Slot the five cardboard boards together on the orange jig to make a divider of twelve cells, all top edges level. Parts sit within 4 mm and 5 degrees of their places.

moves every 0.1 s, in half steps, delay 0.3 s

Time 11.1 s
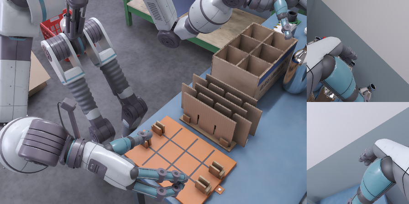C547 R497641341581540544550495413119t521486652i530630654m506630655e371695397 L615640459545540420411510455119t521513652i530370654m506370654e511704550

hold
R500494500e492490494 L500494500e490502480
R500478500e478470488 L500480500e475502445
R499460498498500499500e470448484 L500462500499500498500e465490423
R499448498e470434482 L499448498e465476418
R500440500e472428481 L500438500498500499500e474466418
R500442500500500500500e477432486 L500442500e477460430
R500450500e482438495 L500452500e476458447
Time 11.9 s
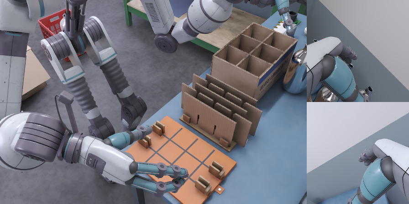C547 R497635341581540544550494413119t521486652i530630654m506630655e367689394 L615634459545539420411510455119t521513652i530370654m506370654e508703541

R498454501499500498500e483440499 L500454500e476454455
R498456501e484442503 L500454500e473454458
R500456500e485440500 L500456500e472450456
R500460500e485438500 L500458500e468450455
R500464500e482438501 L500462500e466448454
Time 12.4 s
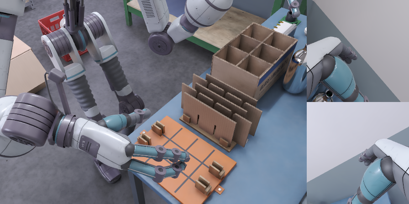C547 R497620341581539544550493413119t521486652i530630654m506630655e362671391 L615619459545538419411510455119t521513652i530370654m506370654e501693524

R500478500501500502500e481442506 L500476500e458450456
R498494501501500504500e480452510 L500494500502498501500e451456462
R498510501503500503500e483474507 L500510500505498503500e464476469
R500512500e490492501 L500512500e484494482
L500508500501500502500
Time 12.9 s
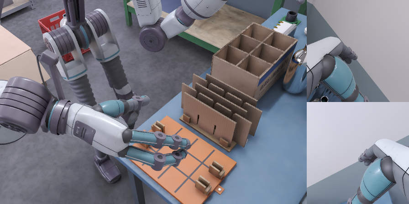C547 R497611341581539544550494414119t521486652i530630654m506630655e357655391 L615609459545538419411510455119t521513652i530370654m506370654e493679512

hold
hold
hold
Ri498500500m500488500
Ri495500500m500458491
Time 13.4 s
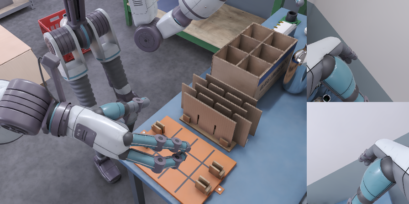C547 R497613341580539544550495414119t521486652i530630654m506630655e355651392 L615611459545540420411509455119t521513652i530370654m506370654e488676508

Ri493500499m501433464
Ri494500499m502441446
Rm501468455
Rm500493476
Rm501498489
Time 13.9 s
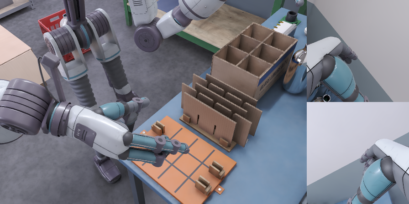C547 R497613341580539544550495413094t521486652i524629653m508572633e355651392 L615611459545540420411509455119t521513652i530370654m506370654e488676508

hold
hold
hold
R508498514495500504500t500503501i500490502
R519498530487498506500t500506501i500487502
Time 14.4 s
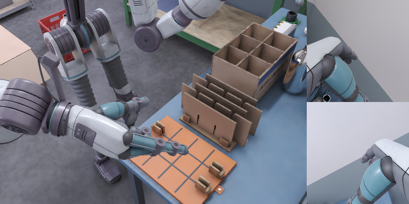C547 R497612341581539544550495413085t521486652i522629653m508554594e355651392 L615611459545540420411509455119t521513652i530370654m506370654e488676508

R534496552479496508500t500509501i500485501
R544496570474492510500t500510500i500488500
R552498583470490513500t500510500i500489500
R553504589467488514500t500510500i500490500
R554508592466486512500t500511500i500489500
